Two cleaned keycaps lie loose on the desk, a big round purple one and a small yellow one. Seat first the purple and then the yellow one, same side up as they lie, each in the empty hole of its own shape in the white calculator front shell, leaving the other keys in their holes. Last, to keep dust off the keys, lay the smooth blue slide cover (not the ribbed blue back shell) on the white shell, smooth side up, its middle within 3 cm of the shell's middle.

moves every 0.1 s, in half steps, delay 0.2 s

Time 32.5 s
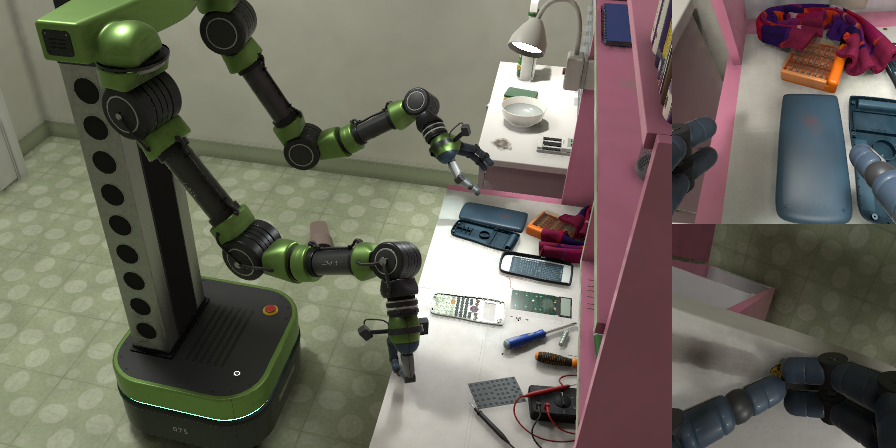C536 R527767490501600497485503599000t500492629i512507631m488506630e450734549 L585743631576561476462510408093t500556646i512445647m488445647e473744675

R498490501
R498486501t500501499
R498482501
R500478500
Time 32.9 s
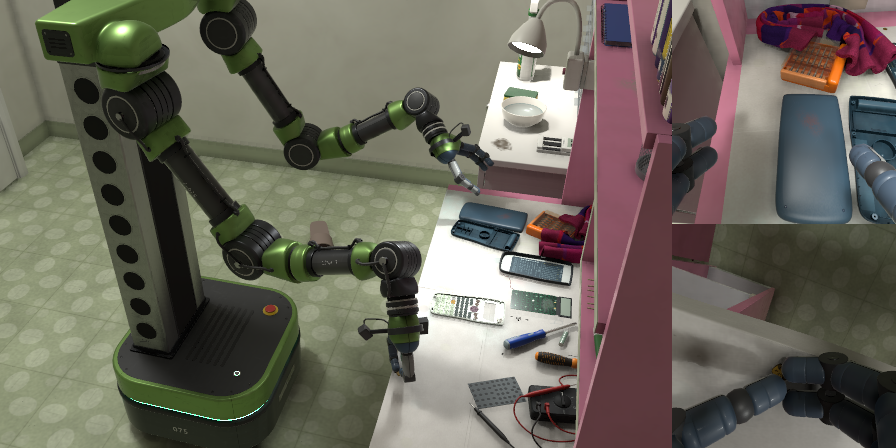C536 R527766490501600497485503599000t500493629i512508631m488506630e450734549 L585743631576561476462510408093t500556646i512445647m488445647e473744675

R500478500
hold
hold
hold
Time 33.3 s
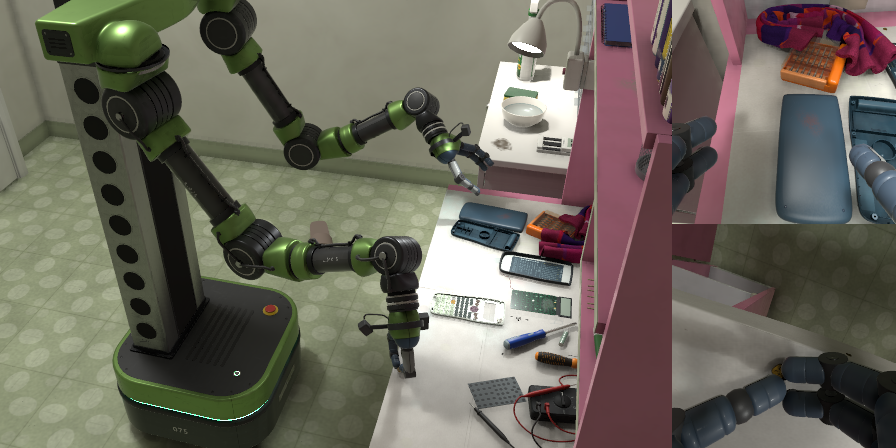C536 R527763489501600497485504599000t500492629i512507631m488506630e451733548 L585743631576561476462510408093t500556646i512445647m488445647e473744675

R506490515500494500500
R515482530500488500500
R528474551500480500500
R537472565500474500500
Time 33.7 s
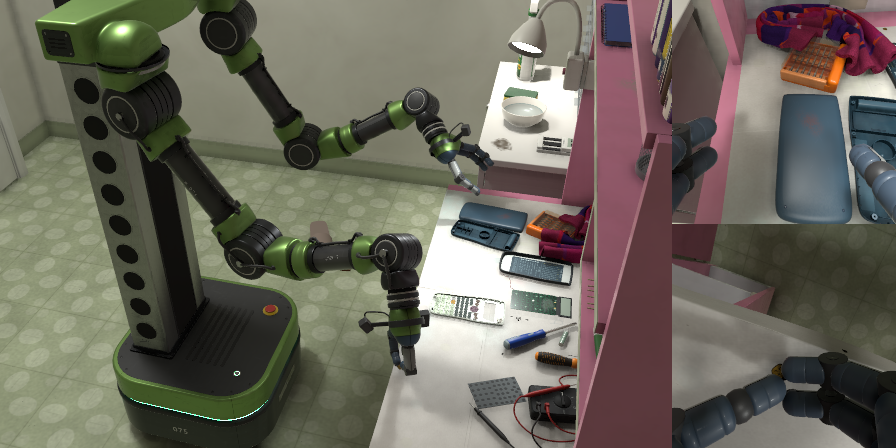C536 R528761492501600497482503598000t500492629i512507631m488506630e451733549 L585743631576561476462510408093t500556646i512445647m488445647e473744675

R545478579500470500500
R547488584500468500500
R550496587500468500500
R550498587500468500500
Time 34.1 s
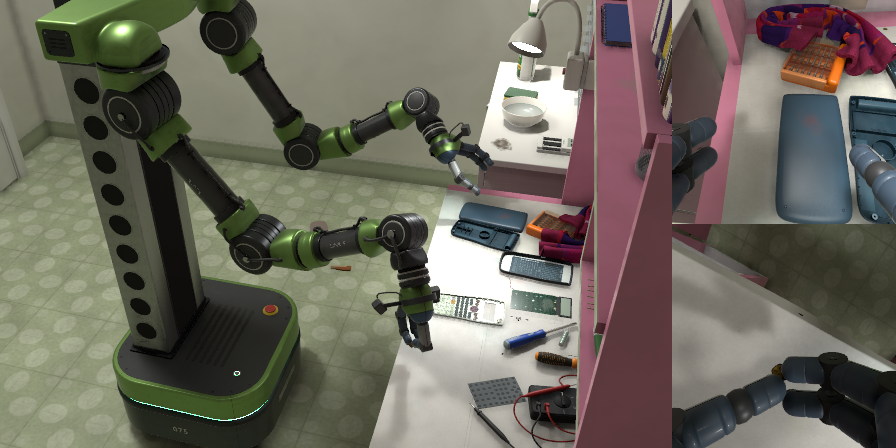C536 R535758504501600497465503594000t500492629i512507631m488506630e454733554 L585743631576561476462510408093t500556646i512445647m488445647e473744675

R551498589502468499500
R551498589502468499500
R549498588500468500500t500501500i500497498
R548498586500468500500
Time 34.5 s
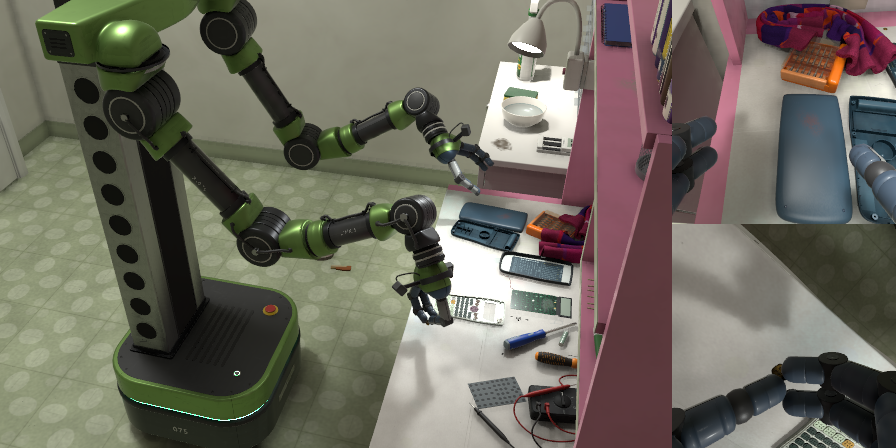C536 R546758522501600497445503584000t500492629i512507631m488506630e457732560 L585743631576561476462510408093t500556646i512445647m488445647e473744675

R545498581500470500500
R543500575502472499500
R537506565501476497500
R530512555501478497500
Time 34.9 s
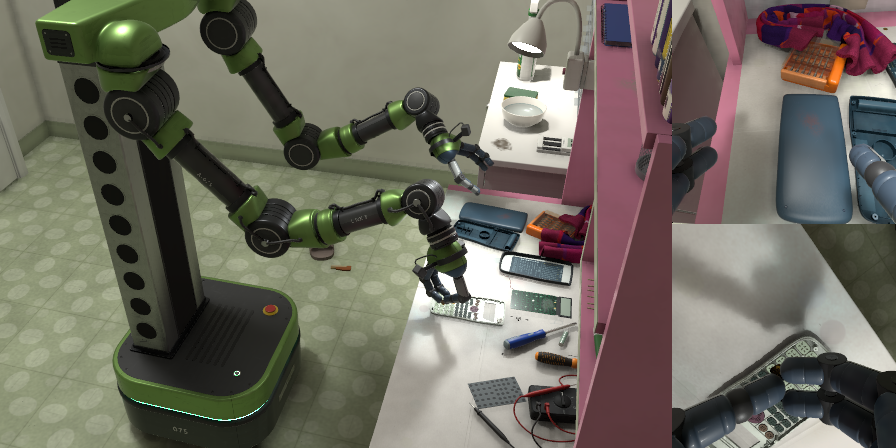C536 R554758536501600497431503572000t500492630i512507630m488506630e460730565 L585743631576561476463510408093t500556646i512445647m488445647e473744675

R522516541499482498500
R515518530500486500500
R511518519500490500500
R508516514502492499500
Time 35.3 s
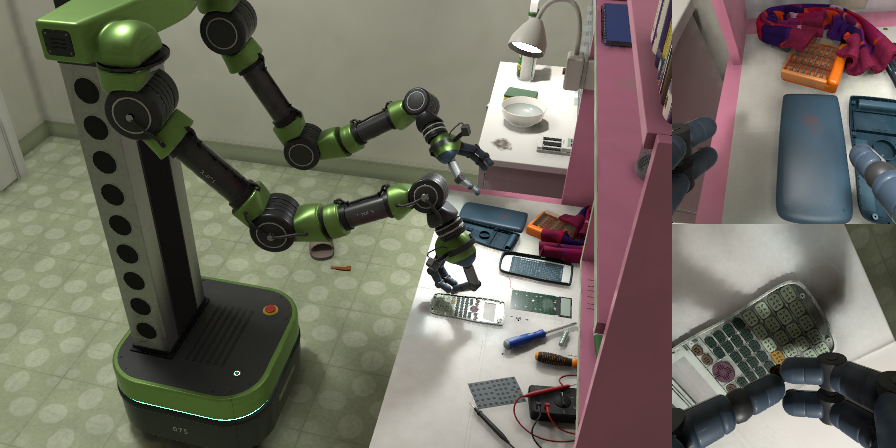C536 R558761543502600497424503565000t500492630i512506630m488506630e462730568 L585743631576561476462510408093t500556646i512445647m488445647e472744675

R503510507
hold
hold
hold
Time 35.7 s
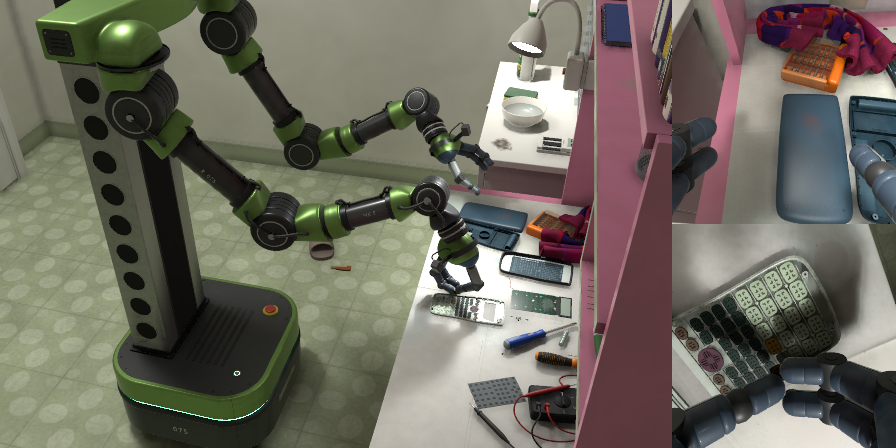C536 R560763545502600498422503562000t500492630i512506630m488506630e461730568 L585743631576561476462510408093t500556646i512445647m488445647e472744675

R498502501499500498500
R497506499497500497500
R497510499496500495500i500499500
R497510499495500493500
R498508501
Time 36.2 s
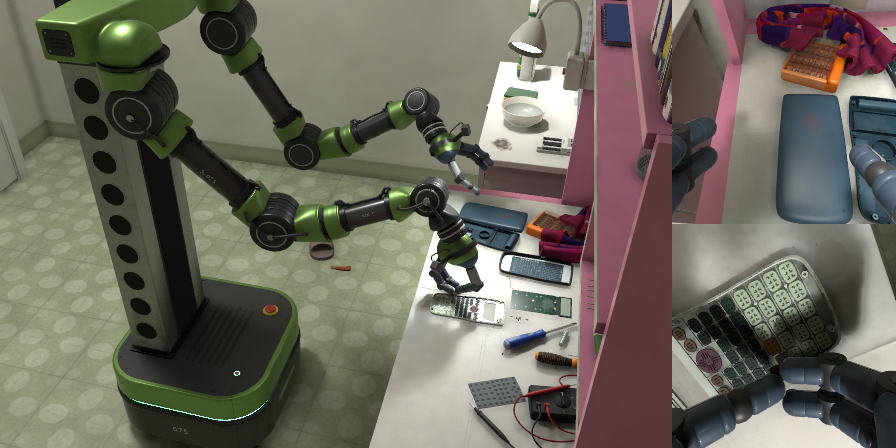C536 R560764545504600497422505562000t500492630i512507630m488506630e460731569 L585743631575561476462510408093t500556646i512445647m488445647e473744675

R498506501
R500502500
hold
R497500499
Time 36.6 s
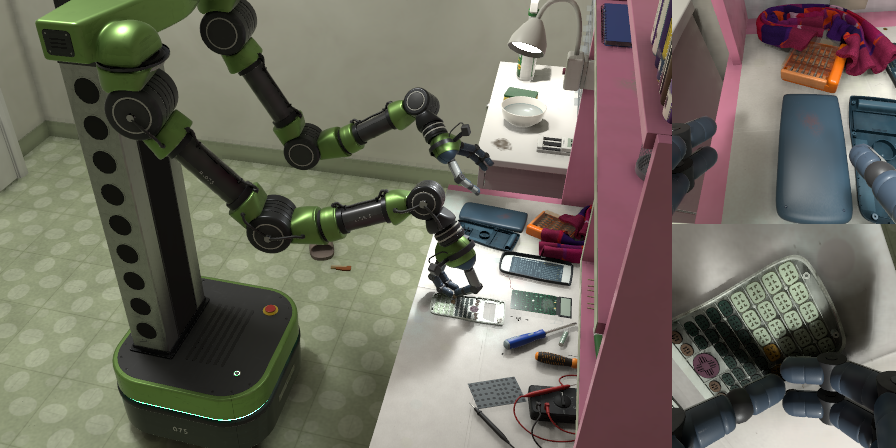C536 R560766545506600495422507562000t500492630i512507631m488506630e459732569 L585743631576561476462510408093t500556646i512445647m488445647e473744675

hold
hold
R498500501
hold
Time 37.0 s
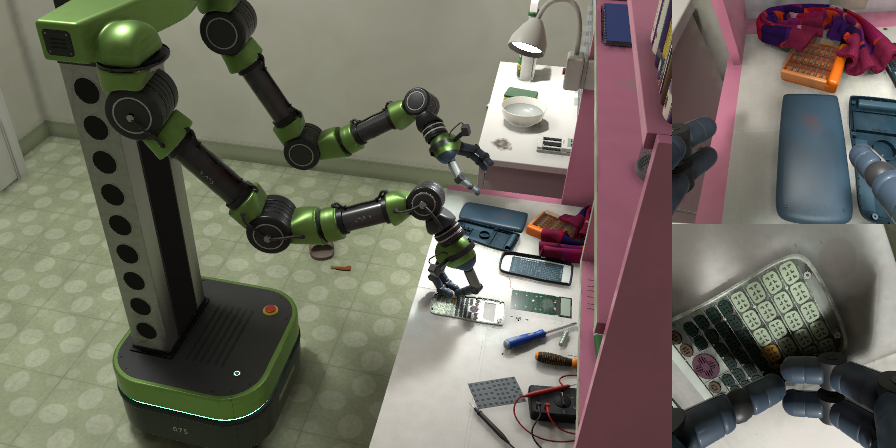C536 R560766544506600495422508562000t500492630i512507631m488506630e459732569 L585743631576561476462510408093t500556646i512445647m488445647e473744675

R498502501
hold
hold
R498502501
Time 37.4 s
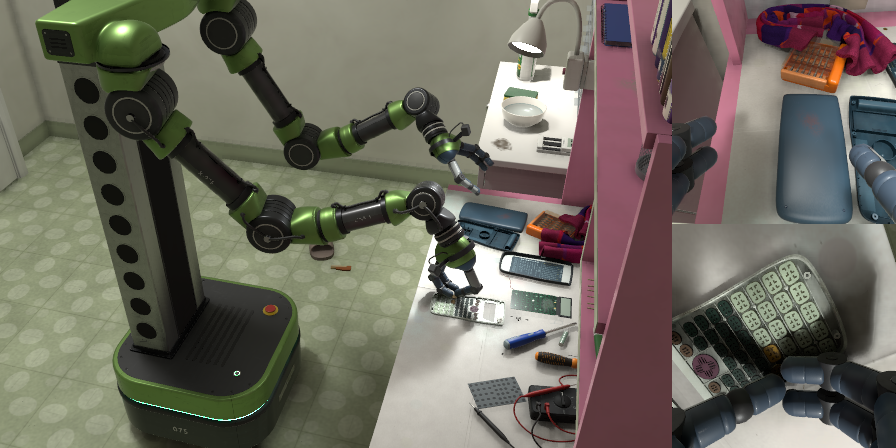C536 R560766544506600495422508562000t500492630i512507631m488506630e459732569 L585743631576561476462510408093t500556646i512445647m488445647e473744675

hold
Ri500499500
Rt500499500i500501500m500501500
R498502501t500497500i500502500m500503500
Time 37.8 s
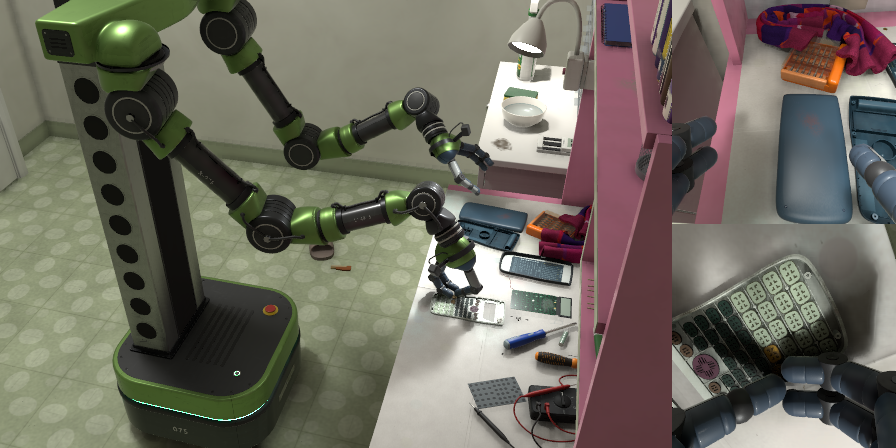C536 R560766544506600495422508562000t500492629i512507631m488506630e459732569 L585743631576561476462510408093t500556646i512445647m488445647e473744675

Rt500496500i500504499m500504500
Rt500495501i500504500m500504500
hold
Rt500496501
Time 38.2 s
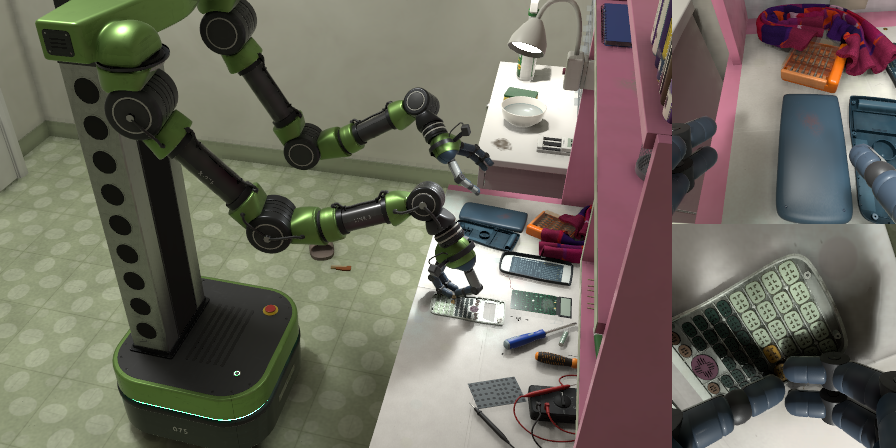C536 R560766545506600495422508562001t500491628i512510631m488509630e459732569 L585743631576561476462510408093t500556646i512445647m488445647e473744675

hold
R500496500t500497502
R498488501t500495501i500505500m500505500
R498480501t500497500
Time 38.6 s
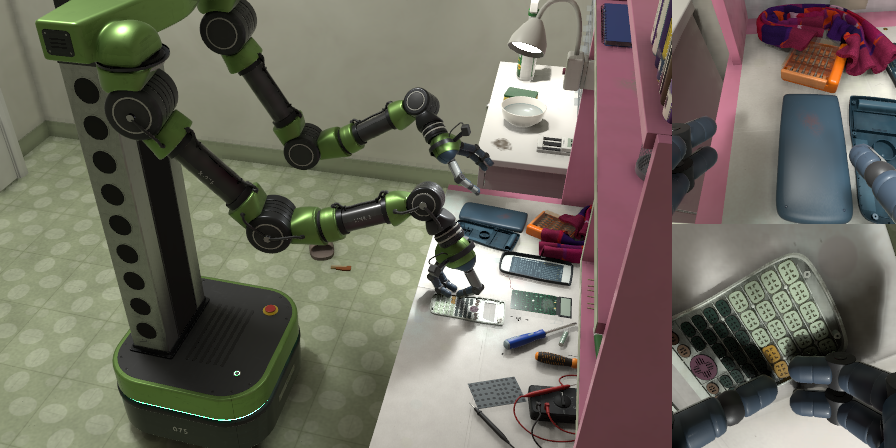C536 R560766545506600495422507562007t500486630i512511631m488510630e459732569 L585743631575561476462510408093t500556646i512445647m488445647e473744675

R498474501
R500470500i500501500
R497470499
R497478499
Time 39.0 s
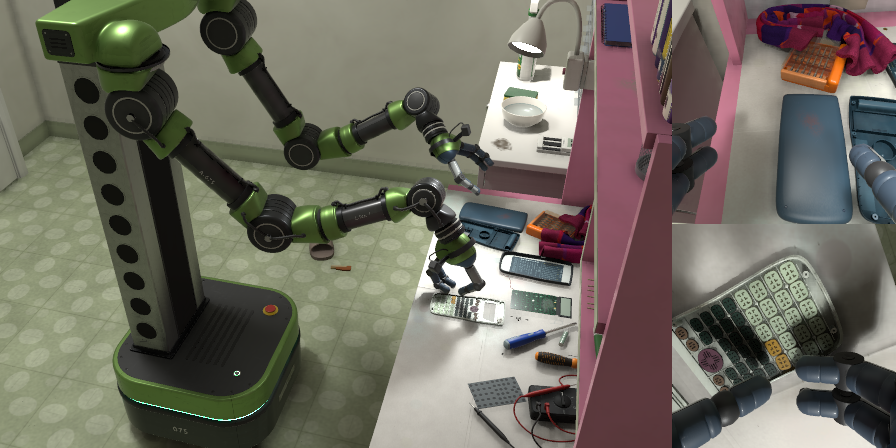C536 R560762545506600495422508562015t500484630i512516631m488515630e460731569 L585743631576561476462510408093t500556646i512445647m488445647e473744675

hold
hold
hold
hold
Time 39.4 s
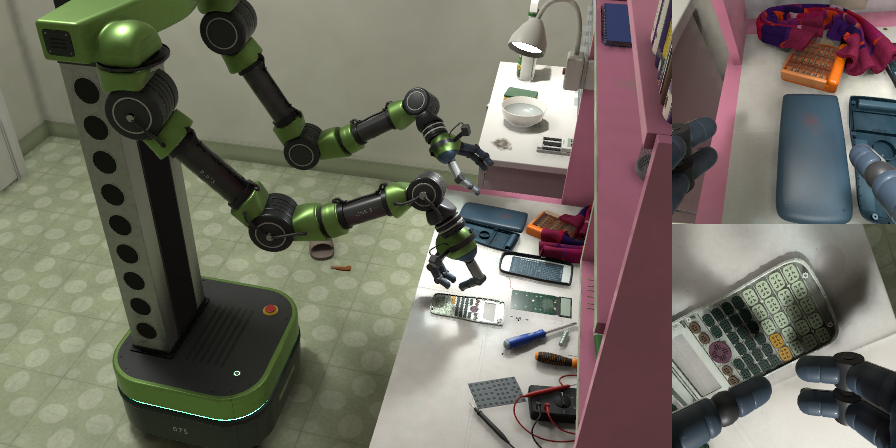C536 R560760545506600495422507562015t500484630i512516631m488515630e460731569 L585743631576561476462510408093t500556646i512445647m488445647e473744675

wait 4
R490486487500504500500 L508512492t500495500i500505500m500505500
R481472471500508500500 L519528483
R469458452501512497500 L531544476t500495500
R458452438501516497500 L538550471t500499500i500501500m500501500
R447456423503518497500 L535552474t500493500i500505500m500505500
R441464412503520497500 L525546478t500498500i500503500m500503500
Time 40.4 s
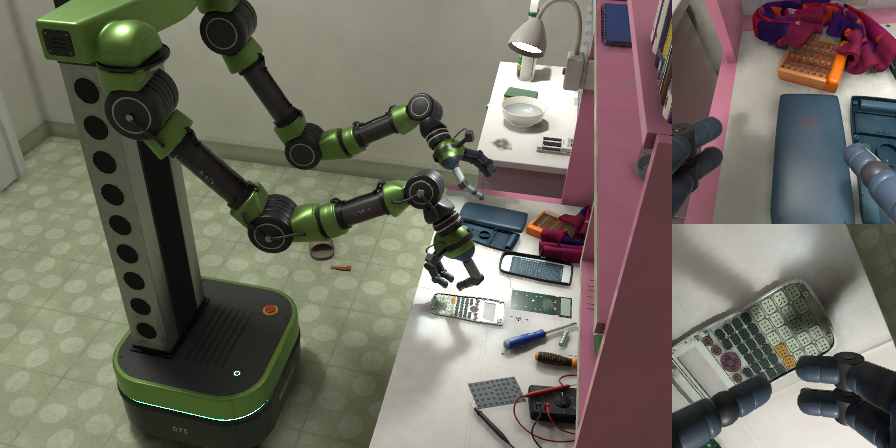C536 R556755539506600495425508566015t500484630i512516631m488515630e459732566 L589749628575561476462510408084t500551646i512449647m488449647e475742674

R436474406502520495500 L516538487t500494500i500504500m500504500
R434480402500520496500 L508530492t500502500i500500499m500500499
R433484400501520497500 L503524497t500502500i500499500m500499500
R436484401501520497500 L499518498i500499500m500499500
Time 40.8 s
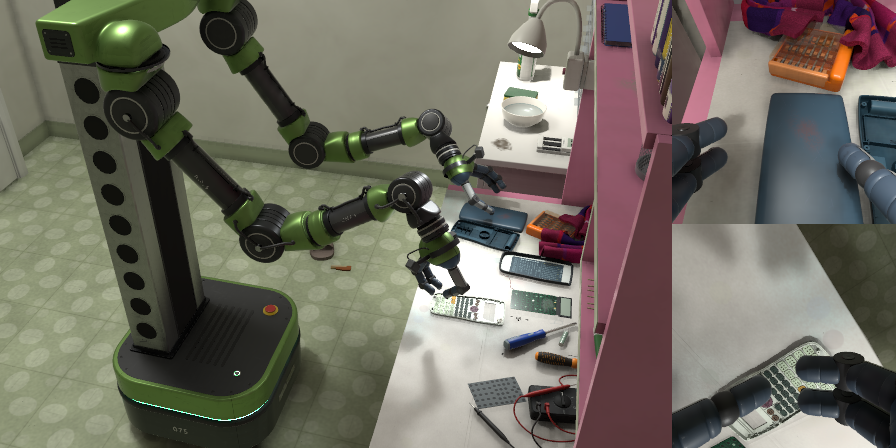C536 R546749523509600496434509575015t500484630i512516631m488515630e454734560 L594757624575561476462510408076t500546646i512453647m488453647e476741672

R434486402501520497500 L498512501
R435486404501520497500 L499506503
R436486406503520497500 L501504506
R439486409503520497500 L502502510
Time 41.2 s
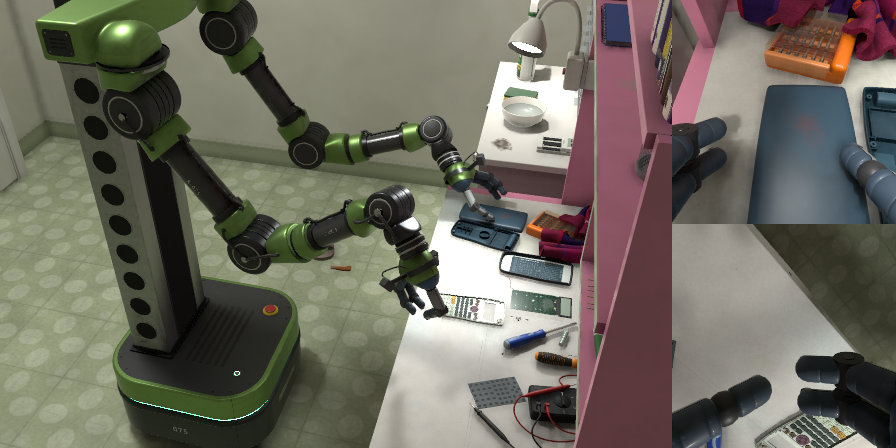C536 R534747506510599496444509582015t500484630i512516631m488515630e450736553 L594760624576561476462510408080t500549646i512452646m488452646e476741672

R444488415501518497500 L504502515503500501500
R451488425501516497500 L506502519
R458490438501512497500 L506502519
R465490450501510497500 L505504517
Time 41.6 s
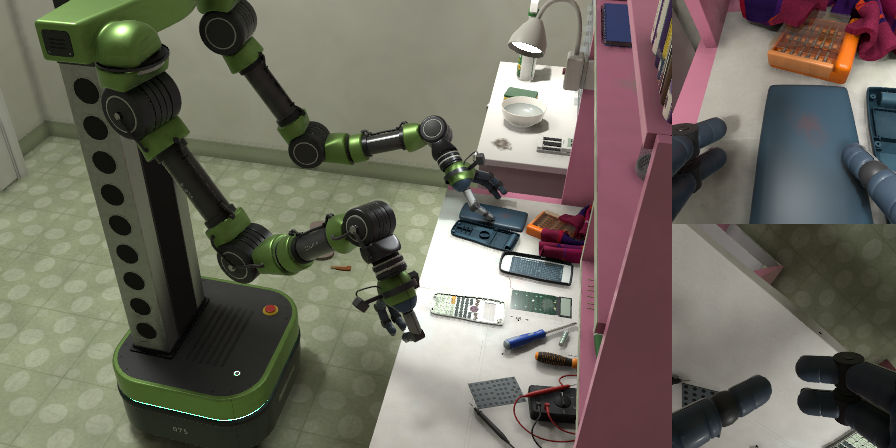C536 R524745489512599496454509588015t500484630i512516631m488515630e446735546 L595760625575561476462510408081t500550645i512452646m488452646e477741673

R472492460499508498500 L504504514t500498500
R478494468500508500500 L502502510
R485496480 L501496508
L499490503t500503500i500496500m500496500
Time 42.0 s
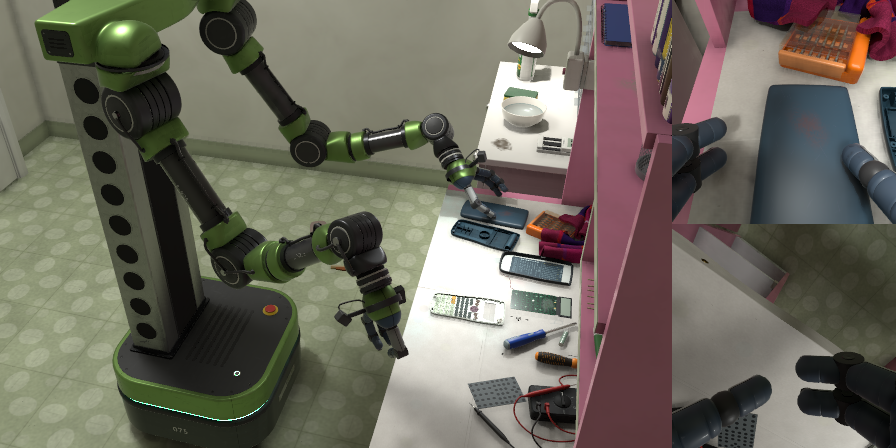C536 R518743480513599496460509591015t500484630i512516631m488515630e444735542 L596760628575561476462510408081t500550645i512452646m488452646e477741674

L497488493t500507500i500493500m500493500
L494490481
L492496475
L492498475
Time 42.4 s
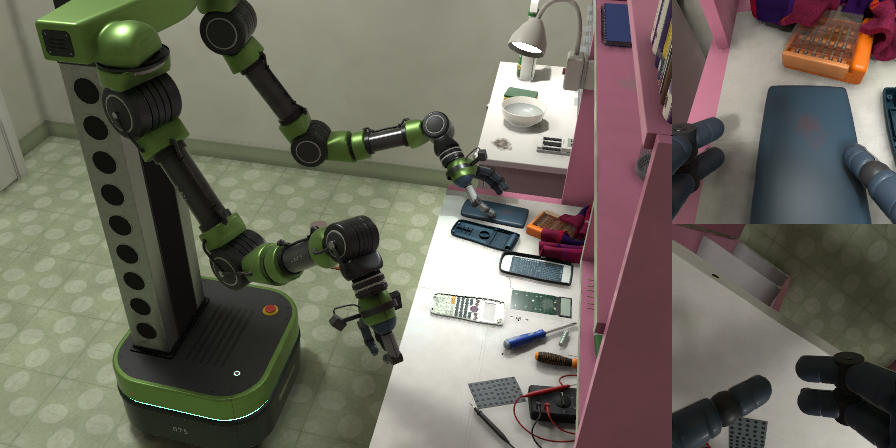C536 R517743478513599496461509592015t500484630i512516631m488515630e444735541 L596759628575562476462511408089t500554645i512448647m488448647e478741673

L495500483
L496498491
hold
hold
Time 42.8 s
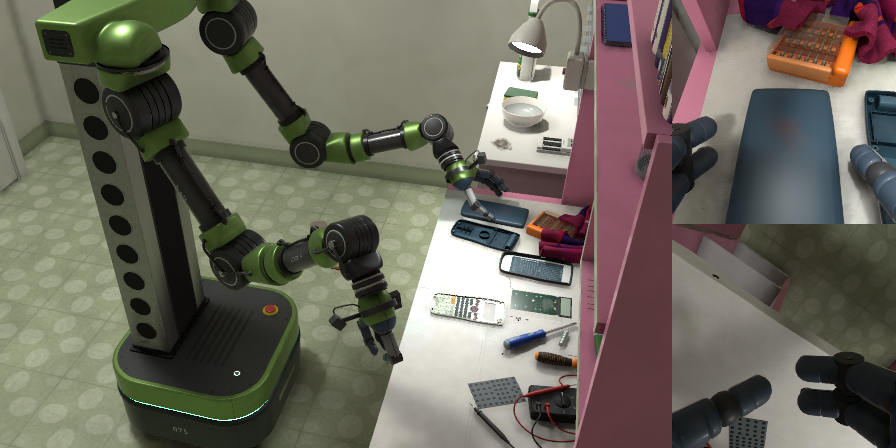C536 R517743478513599496461509592015t500484630i512516631m488515630e444735541 L595759624575561477462511408094t500556645i512445647m488445647e477741672

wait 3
L499500503
L502500504
hold
hold
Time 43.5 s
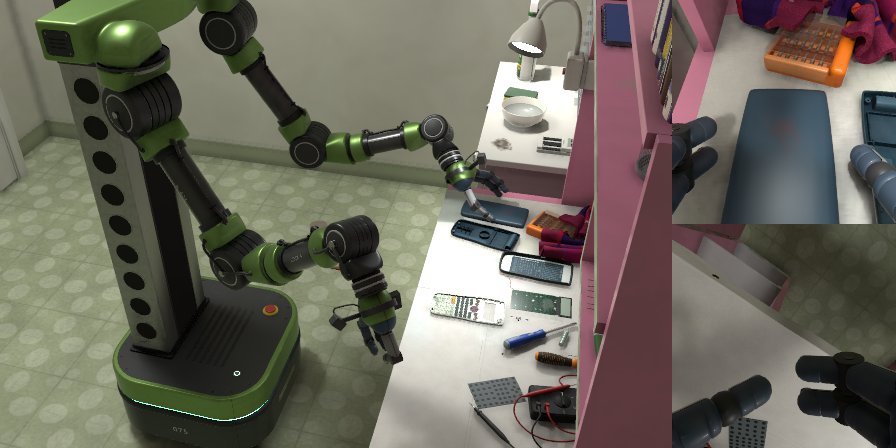C536 R517743478513599496461509592015t500484630i512516631m488515630e444735542 L595759623575561476462511408094t500556645i512445647m488445647e477741672

hold
L497502503
L497506503
L497512503497500499500
L497516503
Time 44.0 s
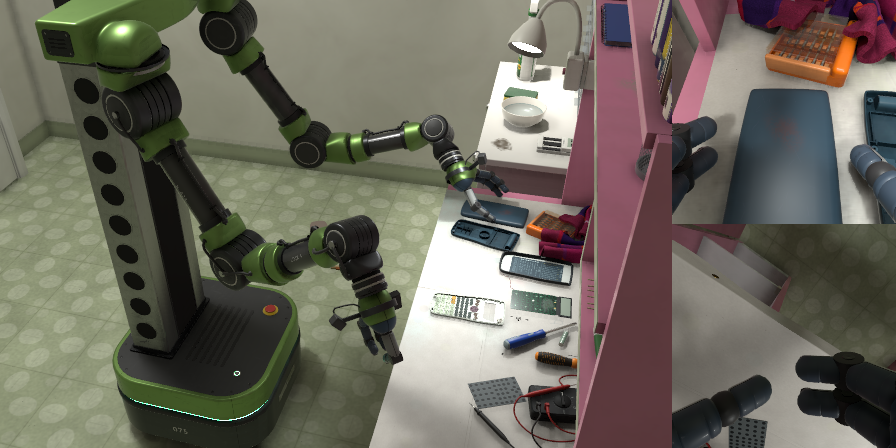C536 R517743478513599496461509592015t500484630i512516631m488515630e444735542 L595760624575561476462511408094t500556645i512445647m488445647e477741672

L497516503
L498514501
L498508501
L498506501
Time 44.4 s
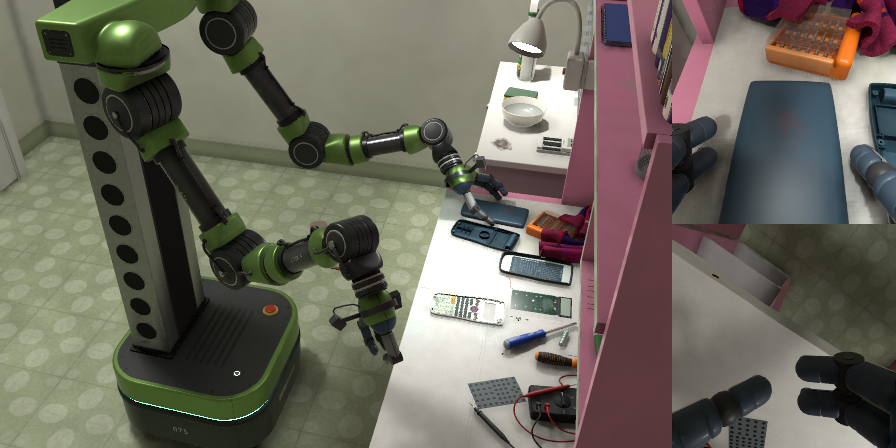C536 R517743478513599496461509592015t500484630i512516631m488515630e444735542 L595763624576561476462510408094t500556645i512445647m488445647e476741673

hold
hold
Lt500491500i500509500m500509500
Lt500487500i500512500m500512500
Li500512500m500512500
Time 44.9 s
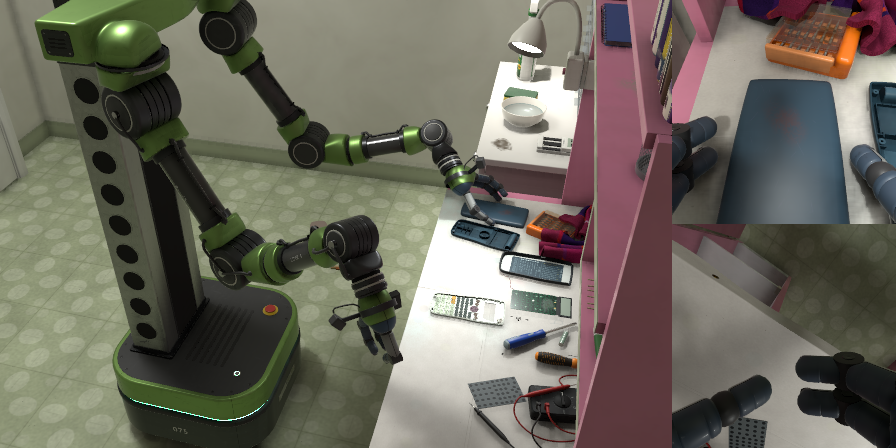C536 R517743478513599496461509592015t500484630i512516631m488515630e444735542 L595763624576561475462509408093t500556645i512445647m488445647e476741673

Lt500493500i500505500m500505500
Lt500497500
Lt500494500i500502500m500506500
Lt500491500i500504500m500508500
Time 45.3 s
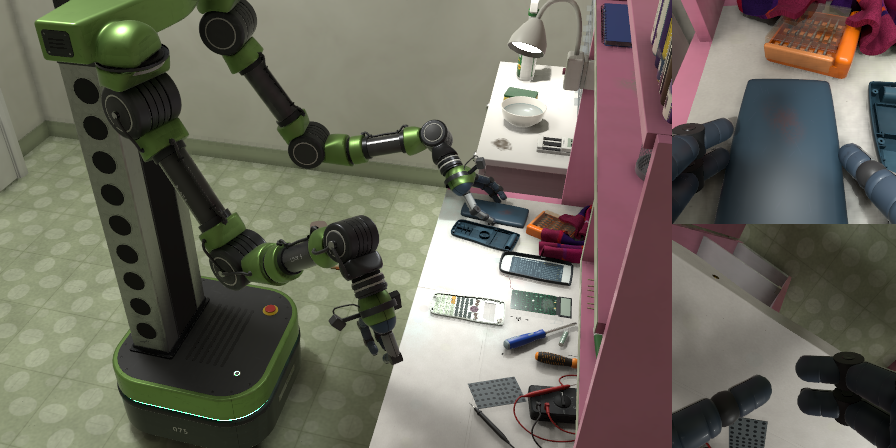C536 R517743478513599496461509592015t500484630i512516631m488515630e444735541 L595763624576561475462509408074t500547645i512457647m488454647e476741673

hold
Lt500490500i500506500m500510500
Lt500490500m500511500
Lt500490500
Lt500490499i500503499m500512499
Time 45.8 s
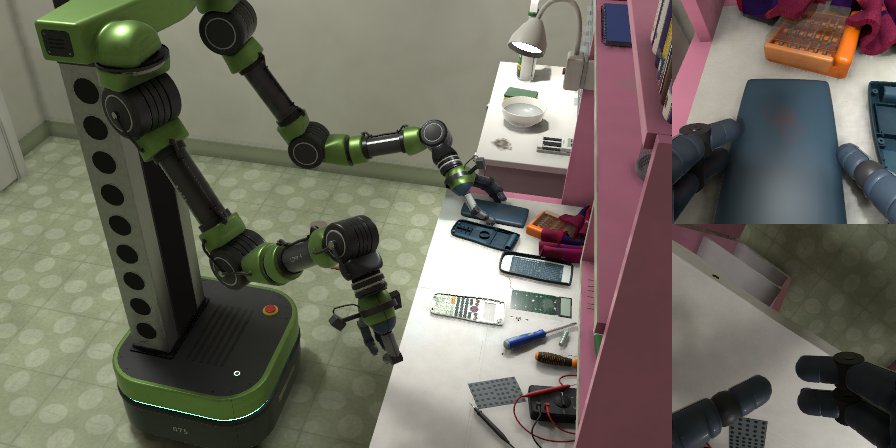C536 R517743478513599496461509592015t500484630i512516631m488515630e444735541 L595763624576561475462510408070t500546645i512463647m488454647e476741673

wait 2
L497484499
L495464493
L490440472502498499500
L481430450
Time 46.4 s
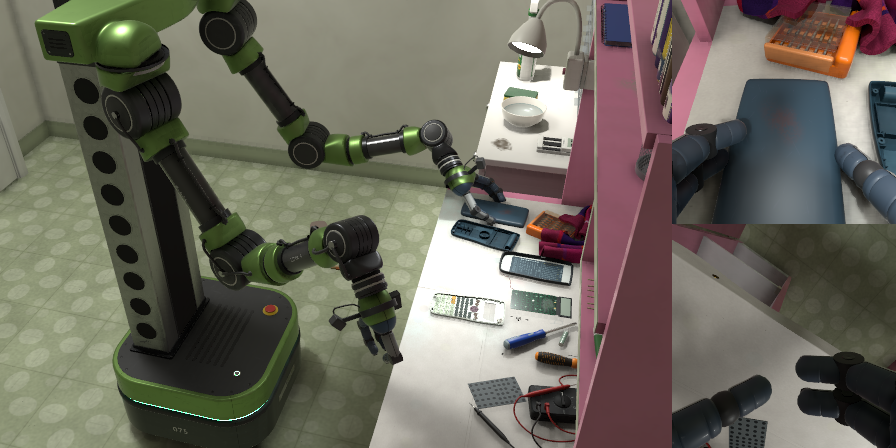C536 R517743478513599496461509592015t500484630i512516631m488515630e444735542 L595762624575561476462510408067t500545645i512466646m488454646e476741672

L473440422500496500500
R498498501 L465460404500496500500
L462480390500494500500
L460492387
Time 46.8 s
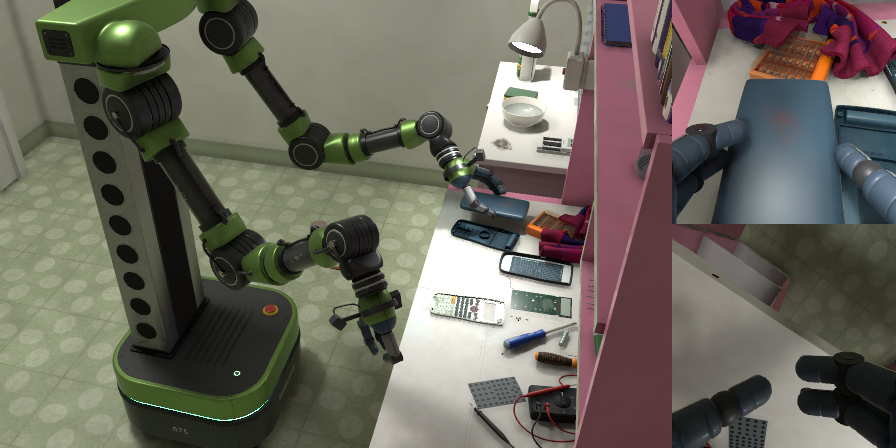C536 R517743478513599496461509592015t500484630i512516631m488515630e444735541 L592751614576561477464510407067t500544645i512466646m488454646e476740667

L459498385500496500500
L457500386500496500500
L457498386
L458498387497496499500
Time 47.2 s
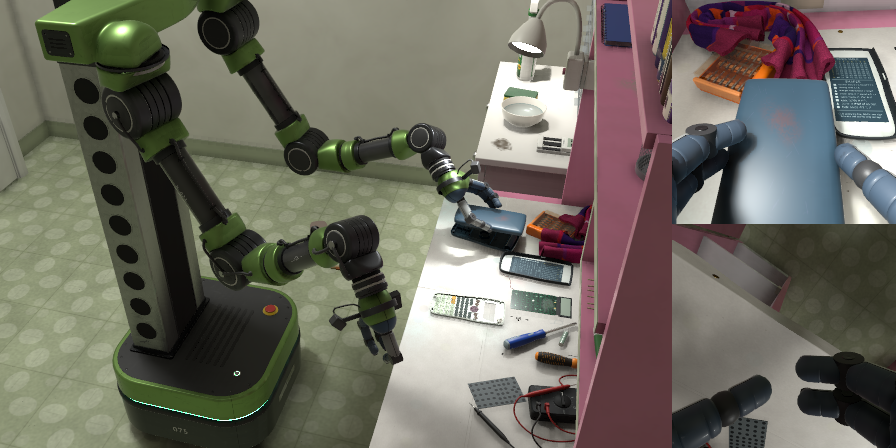C536 R517743478513599496461509592015t500484630i512516631m488515630e444735542 L585750593576561480467511406067t500544645i512466646m488454646e474739658

L460498387497496499500
L460500387500496500500
L459498385500496500500
L458498387500496500500
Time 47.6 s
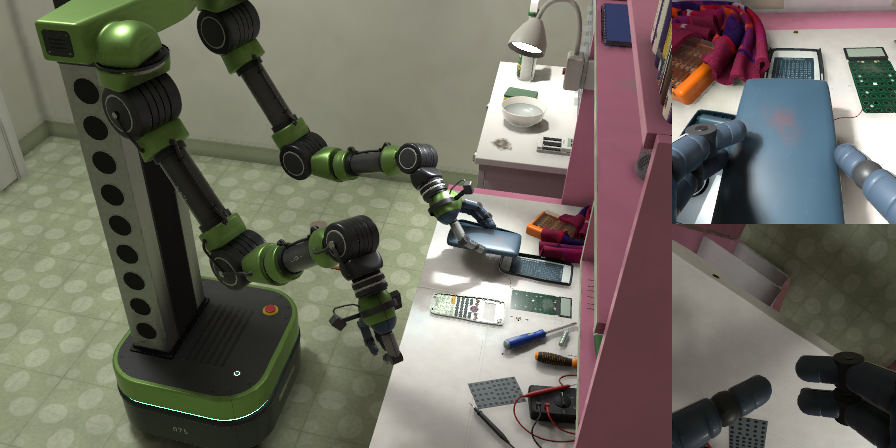C536 R517743478513599496461509592015t500484630i512516631m488515630e444735542 L578750573577561482470510405067t500544645i512466646m488454646e473736649

L461498393
L461500399500496500500
L466504410
L471510421
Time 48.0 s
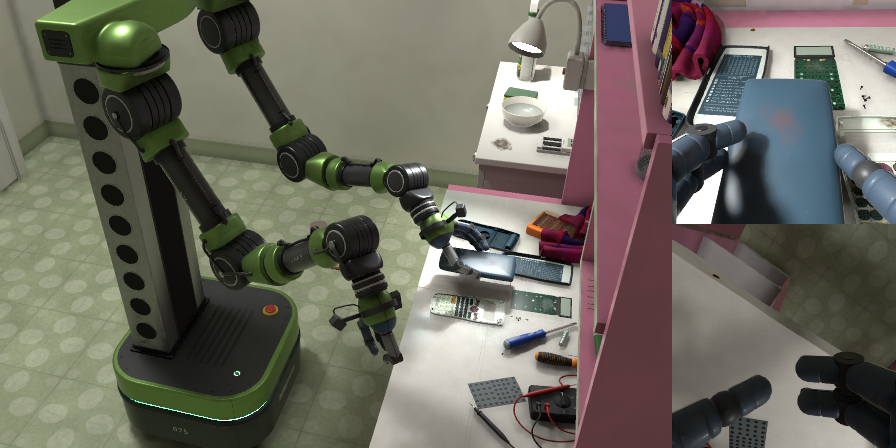C536 R517743478513599496461509592015t500484630i512516631m488515630e444735542 L570750550578561484472511405067t500544645i512466646m488454646e473730637

L477518440497498499500
L481524456
L487526469
L491520478
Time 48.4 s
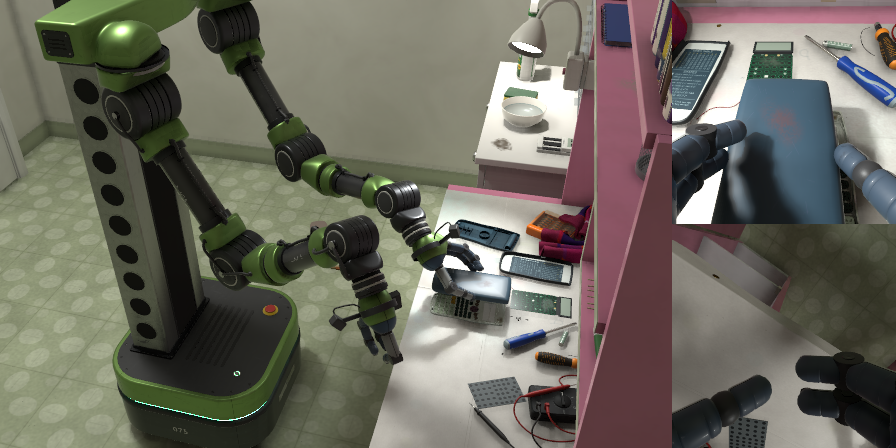C536 R517743478513599496461509592015t500484630i512516631m488515630e444735542 L566753539578561485474511404067t500544645i512466646m488454646e472725630

L493512490500500500500
hold
L498498501
hold
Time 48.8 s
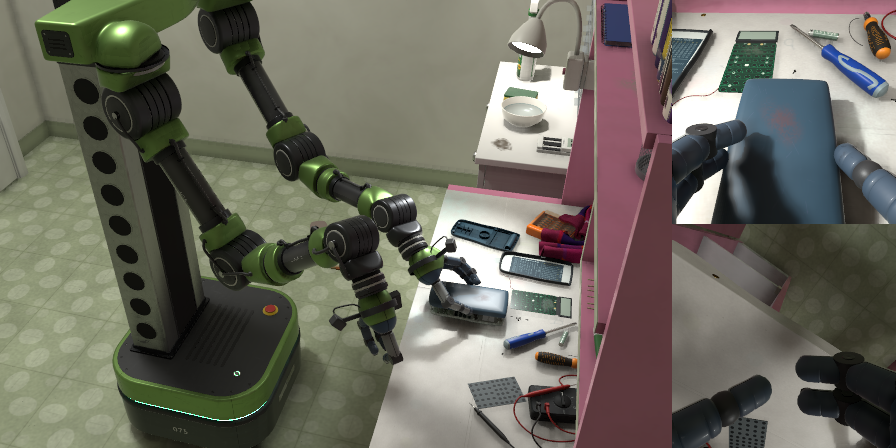C536 R517743478513599496461509592015t500484630i512516631m488515630e444735542 L565757535578561486474510404067t500544645i512466646m488454646e472724628

hold
L498502501500498500500
L500508500
L499512498500498500500
L497514499500498500500
L498512501
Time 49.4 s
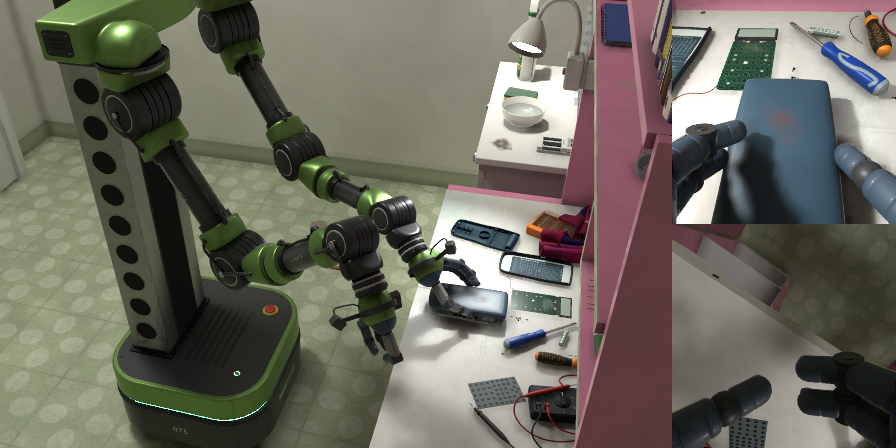C536 R517743478513599496461509592015t500484630i512516631m488515630e444735542 L565758535578561486475510404067t500544645i512466646m488454646e472723628

L499512503
L499510503
L499508503
hold
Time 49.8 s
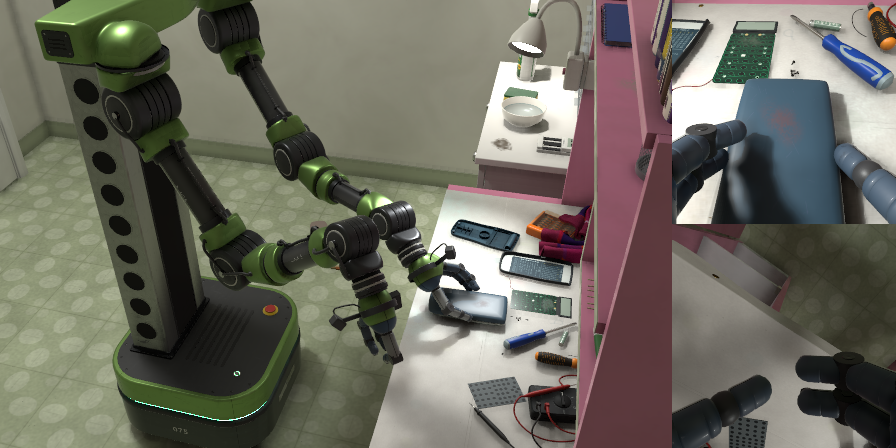C536 R517743478513599496461509592015t500484630i512516631m488515630e444735542 L565761534578561487476510404067t500544645i512466646m488454646e472723627

L499504503
hold
hold
hold
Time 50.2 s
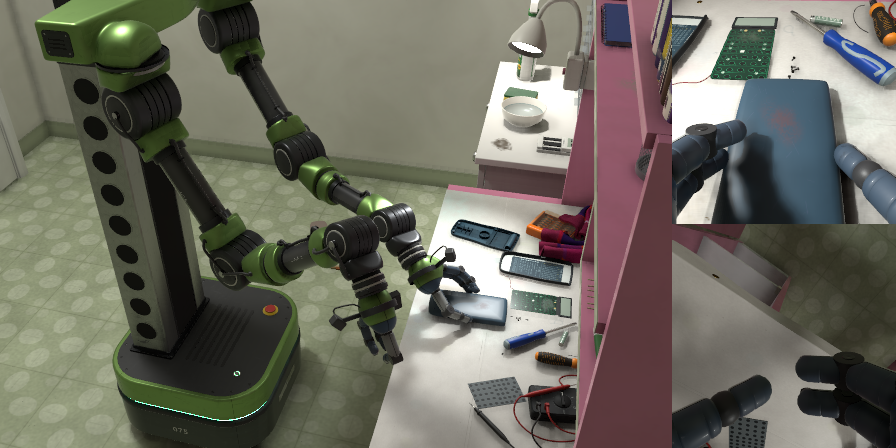C536 R517743478513599496461509592015t500484630i512516631m488515630e444735542 L565762534578561487476510404067t500544645i512466646m488454646e472723627

Lt500493500m500510499
Lt500498500m500504500
Lt500501500i500499500m500499500
Lt500502500i500498500m500498500
Lt500503500i500496500m500497500
Lt500504500i500495500m500496500
Lt500511500i500481501m500489500
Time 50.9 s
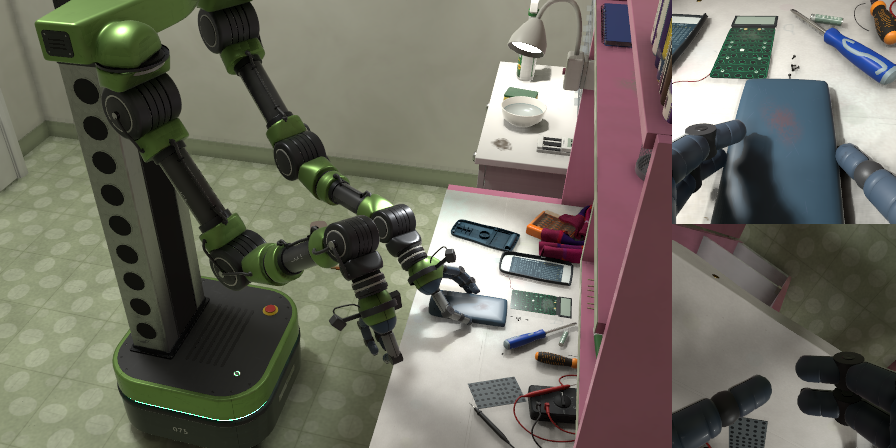C536 R517743478513599496461509592015t500484630i512516631m488515630e444735542 L565762534578561487476510404071t500546645i512464646m488451646e472723627

Lt500512500i500480501m500489500
Li500484500m500494500
Lm500499500
Li500497500m500501500
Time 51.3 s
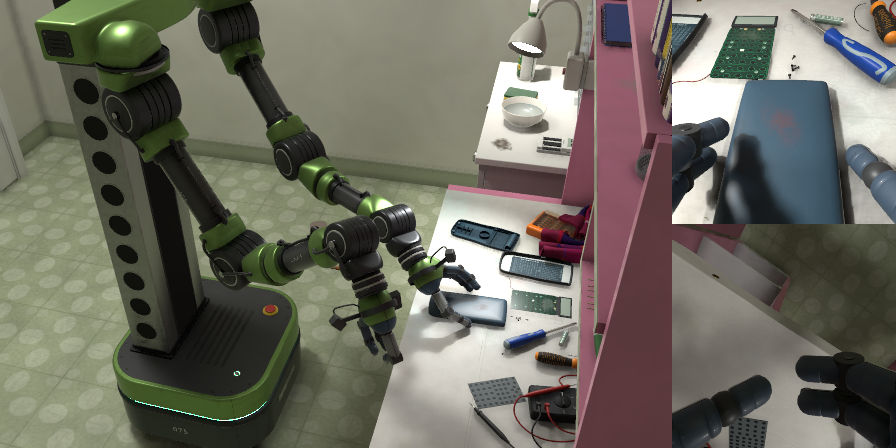C536 R517743478513599496461509592015t500484630i512516631m488515630e444735542 L565762534578561487476510404096t500557645i512447647m488441647e472723627

hold
L496494502
L493480503
L486460508
L476442521t500500501
